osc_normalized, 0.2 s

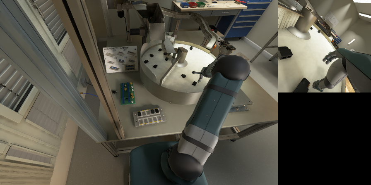R 639 -391 273, 16 -11 -98, 80 -57 20, 70, tips 16 3 124, 24 89 125, 7 89 125. Base. Camera 15 166 919, 62 -5 -79, -8 -100 0

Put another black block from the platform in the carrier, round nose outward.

[-0.069, 0.095, 0.020, 0.095, 0.084, -0.004, -0.48, 0.000, 0.000, 0.000, 0.000, 0.000, 0.000, 0.000, 0.000, 0.000, 0.000, 0.000, 0.000]
